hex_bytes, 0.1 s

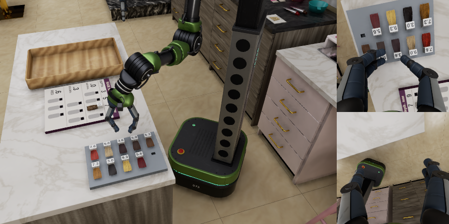R -277 747 1748, -2 100 0, -10 0 99, 126, tips 0 -75 146, 12 74 147, -12 74 147. L -163 745 750, 2 96 -29, -100 1 -3, 32, tips 0 25 145, 12 -24 146, -12 -24 147. Base. Camera 845, 0 67 75, 100 0 0

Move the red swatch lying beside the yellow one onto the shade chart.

80080080080080080000080080080080080080080080080088679D84E853803742BDD800800800800800800800800800800800800
